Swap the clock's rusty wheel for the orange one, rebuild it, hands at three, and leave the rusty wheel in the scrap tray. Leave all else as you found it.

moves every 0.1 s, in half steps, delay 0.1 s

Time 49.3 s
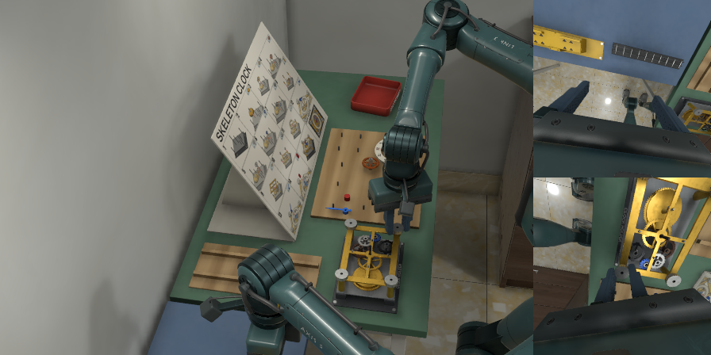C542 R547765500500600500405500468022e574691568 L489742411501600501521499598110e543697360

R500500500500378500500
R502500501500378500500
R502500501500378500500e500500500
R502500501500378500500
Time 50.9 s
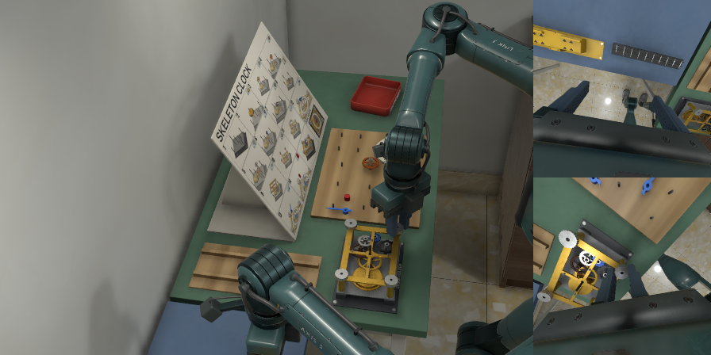C542 R547765500499600500565501576022e574694569 L489742411501600501521499598110e543697360

R499500502501378498500
R499500502501378498500
R499498502500378500500e499498497
R499496502500378500500
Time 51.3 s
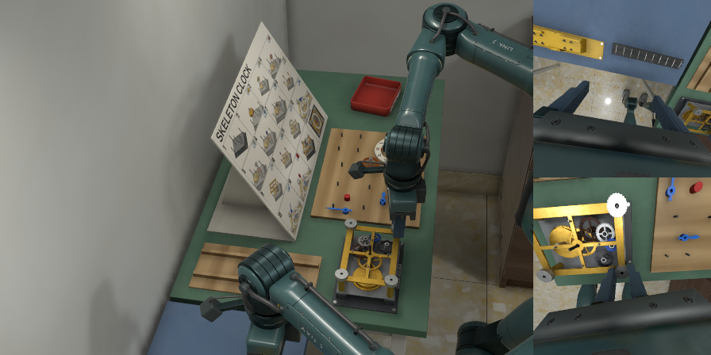C542 R547765500500600500492500600022e574695569 L489742411501600501521499598110e543697360

R499496502500378500500
R499494502500386500500
R500494500500428500500
R500494500500474500500
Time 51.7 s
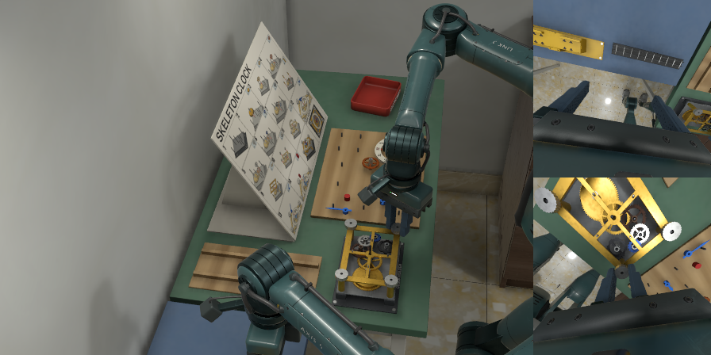C542 R547765500500600500418500558022e574696569 L489742411501600501521499598110e543697360

hold
hold
R500496500501538498510e498492496
R500500500500580500507
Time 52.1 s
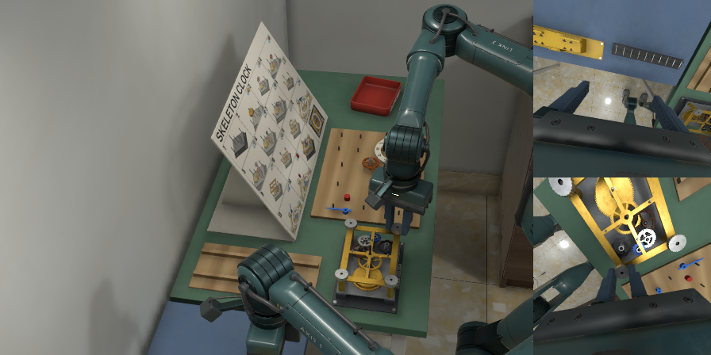C542 R547765500500600500414500551022e574695569 L489742411501600501521499598110e543697360

R500500500500606500500
R502502501500616500500e499494497
R500500500500620500500
R501500498500622500500
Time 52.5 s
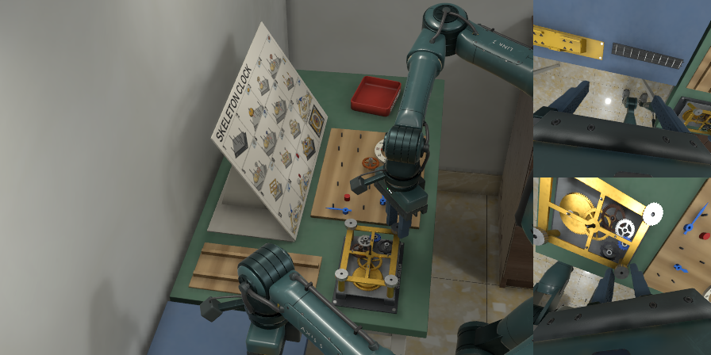C542 R547765501499600500475500597029e574694569 L489742411501600501521499598110e543697360

R500502500500622500500
R500502500500614500500e500494500
R500500500500574500500
hold
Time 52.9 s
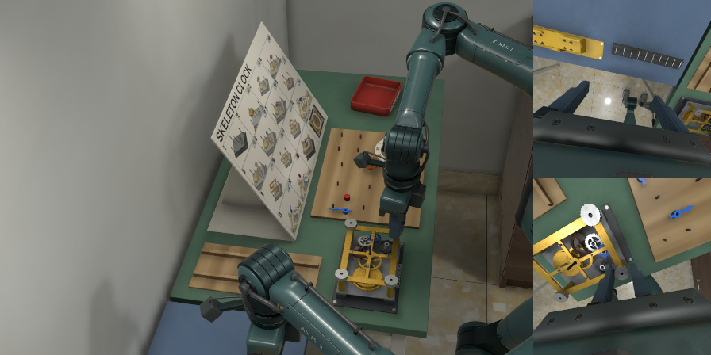C542 R547765500500600500555500584029e574694569 L489742411501600501521499598110e543697360

hold
hold
R500500500500460500471
R500500500500420500500
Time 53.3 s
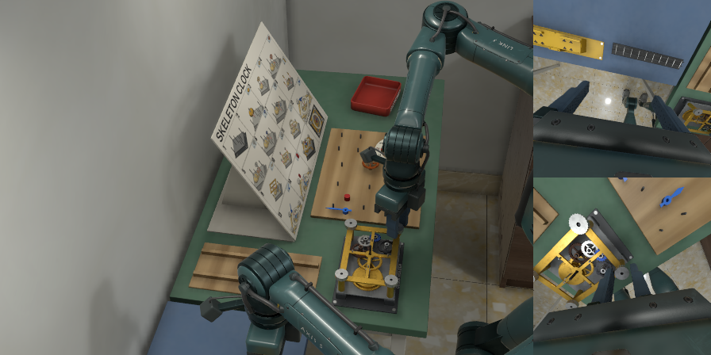C542 R547765500500600500556500583029e574694569 L489742411501600501521499598110e543697360

R500500500500394500500
R502500501500384500500
R502498501498378499500e502500501
R500498500501378498500
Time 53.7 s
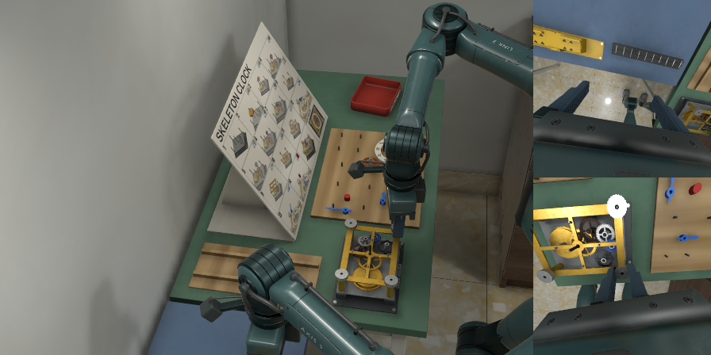C542 R547765500499600500492500600023e574695569 L489742411501600501521499598110e543697360

R500496500501380498500
R500496500500386500500
R500498500500428500500
R500500500500472500500
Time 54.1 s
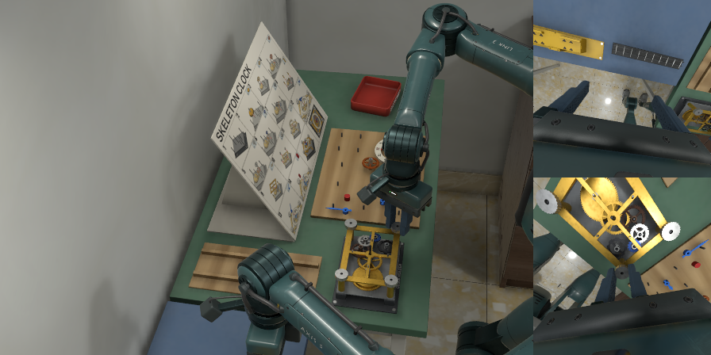C542 R547765500500600500419500558022e574695569 L489742411501600501521499598110e543697360

hold
hold
R500484500e503482499
R501470503500506500500e506476501
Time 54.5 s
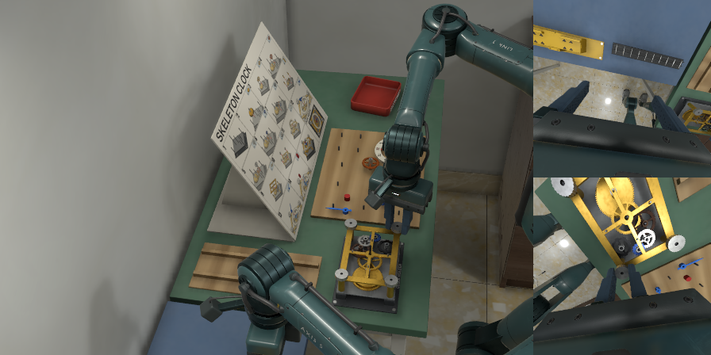C542 R547764500500600500412500548022e574694569 L489742411501600501521499598110e543697360

R503464518500530500500
R506470536500560500500
R509488550500584500500
R511504559500598500500
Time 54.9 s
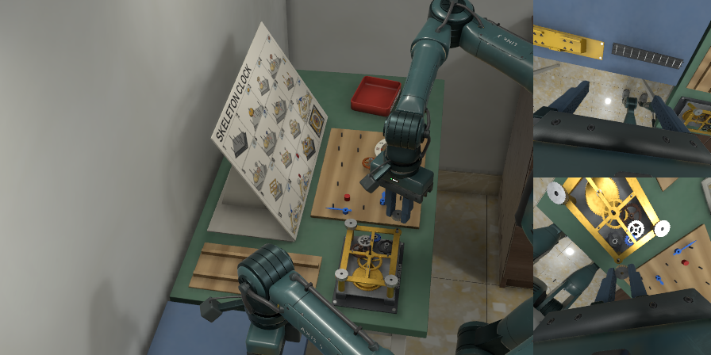C542 R547758505500600500430500572022e580692574 L489742411501600501521499598110e543697360

R511516568500602500500e554504541
R514522575501604498500
R514524579503604499500
R514524579502604501500
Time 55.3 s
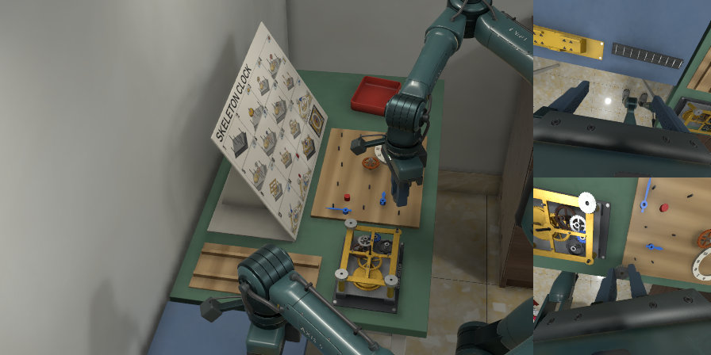C542 R549761518500600500489500599022e589693581 L489742411501600501521499598110e543697360

R513524577500604500500
R513524574500604500500e561512526
R510530570502604501500
R509536562502604501500
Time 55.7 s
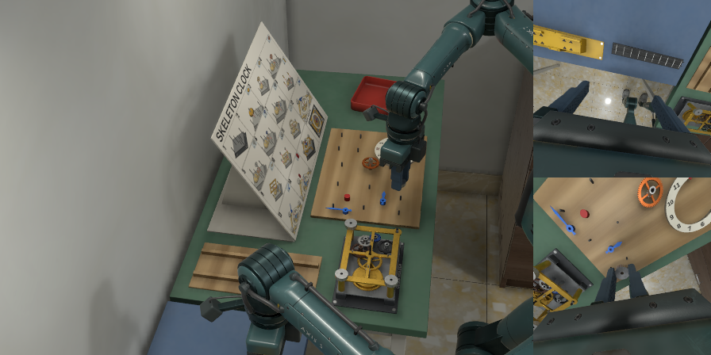C542 R552767537500600500569500573022e606697590 L489742411501600501521499598110e543697360

R508546540500604500500
R504550519500602500500
R502542508503584499500e494512499
R501528503502564501500e494502499
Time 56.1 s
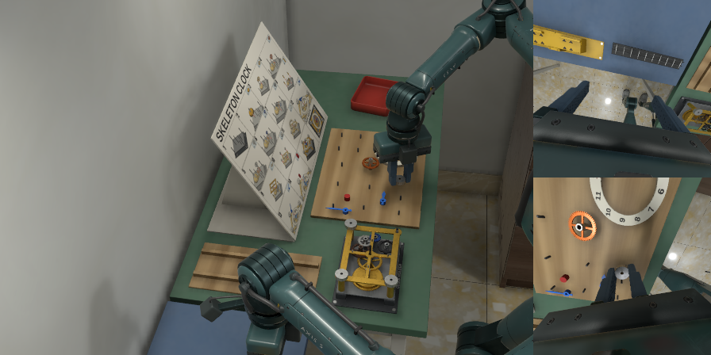C542 R553775544500600500599500515022e609701591 L489742411501600501521499598110e543697360

R498512499500536500500
hold
hold
hold
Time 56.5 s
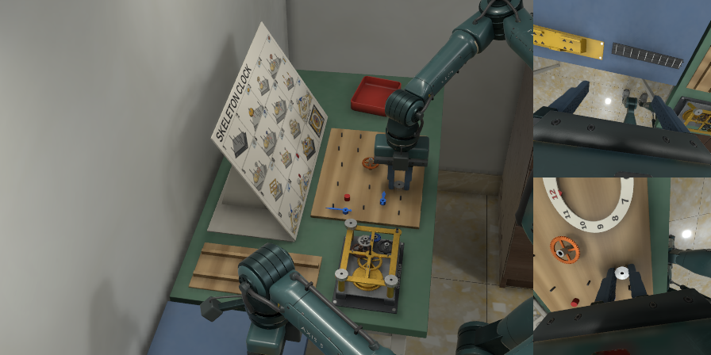C542 R553779545500600500599500484022e608701591 L489742411501600501521499598110e543697360

R500500500500500500500
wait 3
R500500500500500500510
R500500500500500500508
hold
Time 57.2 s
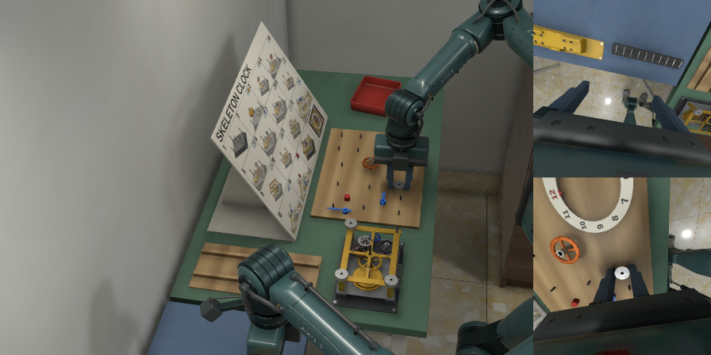C542 R553779545500600500599500484030e608701591 L489742411501600501521499598110e543697360

hold
R500498500
R501480498
R499456494
R494442468499524502500
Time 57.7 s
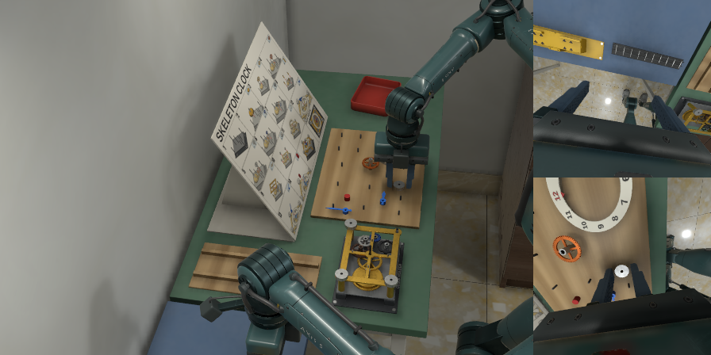C542 R553774544500600500599500484030e609700591 L489742411501600501521499598110e543697360

R488438436500556500500
R483452414500580500500e432474474
R481470406500594500500e419474464
R482482401500602500500
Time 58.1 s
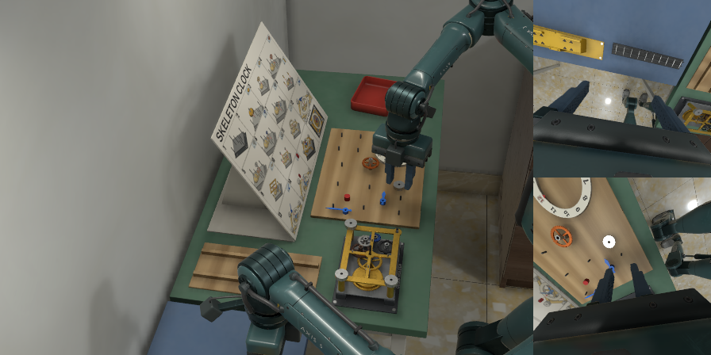C542 R551764530500600500583500444030e601697588 L489742411501600501521499598110e543697360

R481484398500606500500
R480482396500606500500
R479482395500610500500e417476429
R478484392500612500500
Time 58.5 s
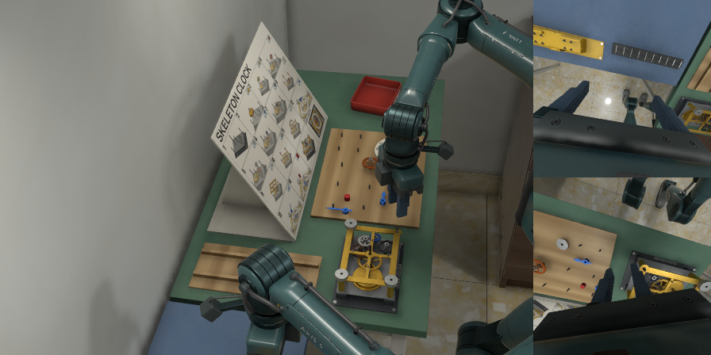C542 R547760505500600500510500400030e578691572 L489742411501600500521499598110e543697360

R478484392502612501500
R480484396501610503500
R480482396499612502500
R480490403499612502500
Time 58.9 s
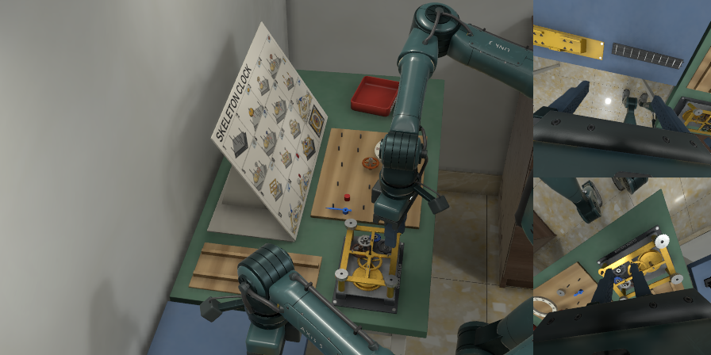C542 R543757483500600500434500424030e564687553 L489742411501600501521499598110e543697360

R482502411500612500500e463486416
R487518433499602502500e475492435
R493530462499582502500
R497530489499552502500
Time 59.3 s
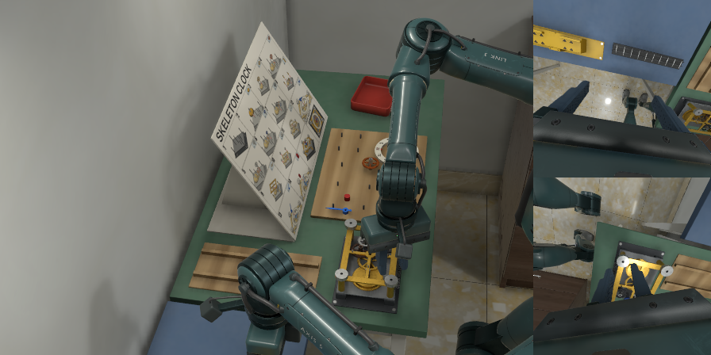C542 R540760468500600500401500487030e558686539 L489742411501600501521499598110e543697360

R498516499500524500500
hold
hold
hold
R502510501
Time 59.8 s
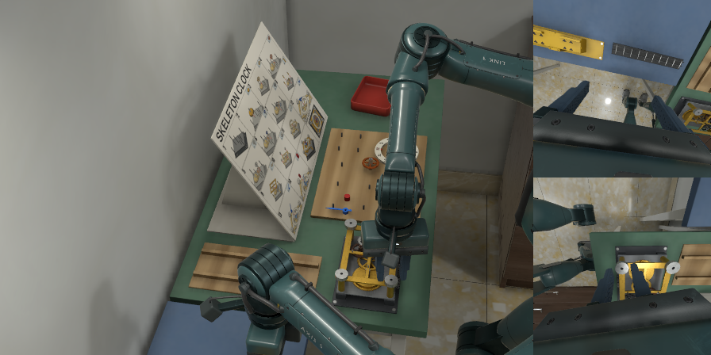C542 R540762468500600500400500498030e558687538 L489742411501600501521499598110e543697360

R502520501500502500500
R500522500
R500514500
R500508500
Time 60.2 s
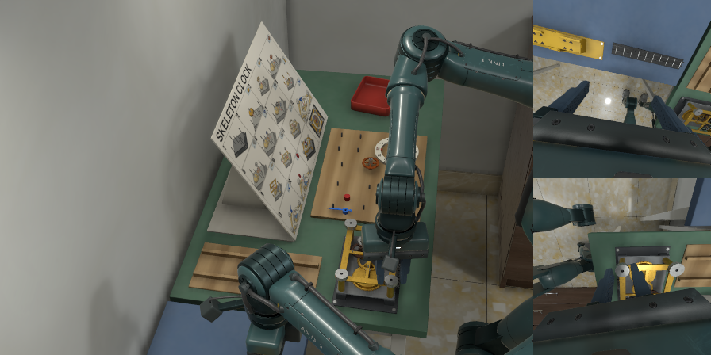C542 R540765468500600500400500498030e557689538 L489742411501600501521499598110e543697360

hold
hold
R500500500500500500470
hold
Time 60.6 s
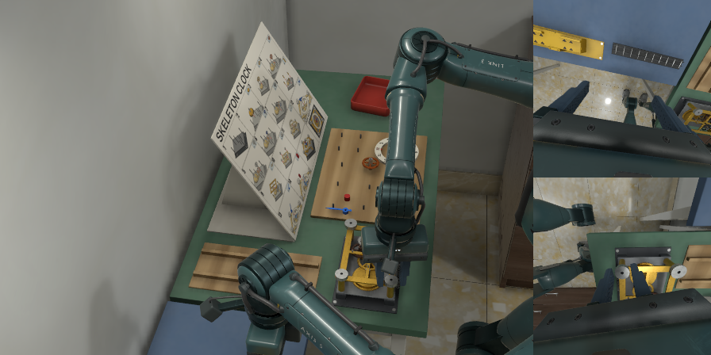C542 R540766468500600500400500498030e557689538 L489742411501600501521499598110e543697360

hold
hold
hold
hold
R500498500498450499500
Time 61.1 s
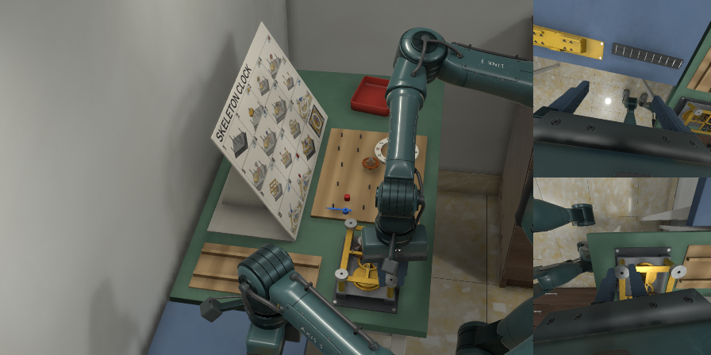C542 R540766468500600500400500498023e557689538 L489742411501600501521499598110e543697360

R500498500498400499500
R500500500500380500500
R502500501500380500500
R502500501500378500500
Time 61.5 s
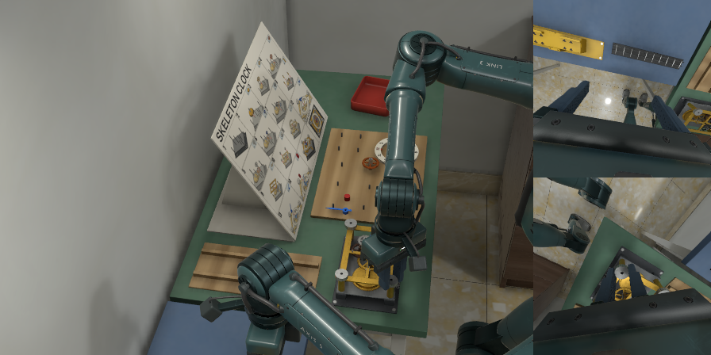C542 R540766468500600500424500436022e557691539 L489742411501600501521499598110e543697360

R502500501500378500500
R502500501500376500500
R502500501501378498500e500502500
R502500501501378498500
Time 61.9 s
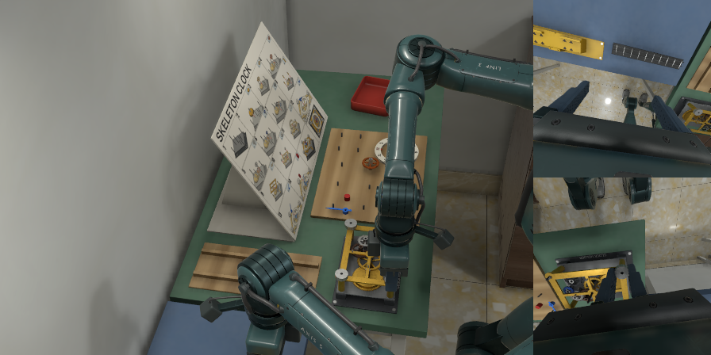C542 R540766468500600500514500401022e557694539 L489742411501600501521499598110e543697360

R502500501501378498500
R502500501501376498500
R502500501501378498500
R501500503501378498500
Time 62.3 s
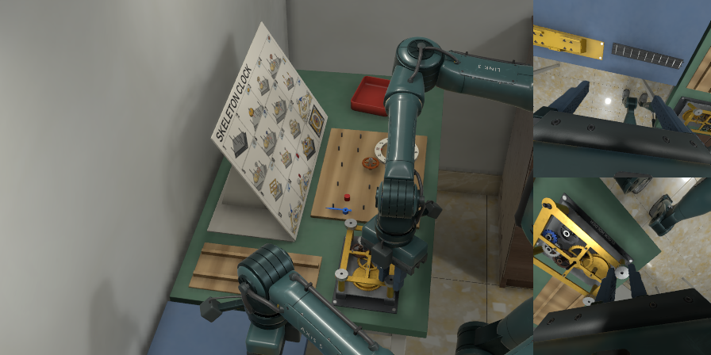C542 R540766468500600500580500440022e557695540 L489742411501600501521499598110e543697360

R501500503501378498500
R501500503501378498500e501498503
R501500503499378497500
R501500503501378498500
